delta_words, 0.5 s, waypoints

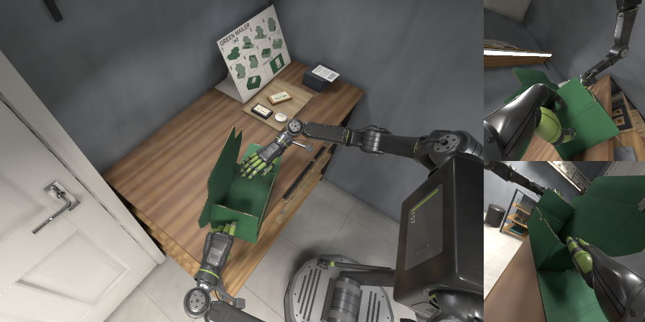R 82 899 564, -29 89 -36, -71 -45 -54, 28, tips 50 105 75, 27 143 97, 4 153 102, -17 143 99, -40 122 86. L -27 809 300, 25 65 71, -21 76 -62, 31, tips 15 -15 124, 15 -78 125, 6 -44 74, -10 -40 66, -21 -39 59. Base. Camera 1770, 0 82 58, 100 0 0

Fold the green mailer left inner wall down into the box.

R right 4 down 19 near 2 tipaway 1 ccw 1 tipright 3 open 3t500498504i500500500m500500500r497493508l502499499 L right 10 down 19 away 31 tipnear 4 tipleft 1 open 2t499500500i499495500m500500500r500500500l500500500 B500500500
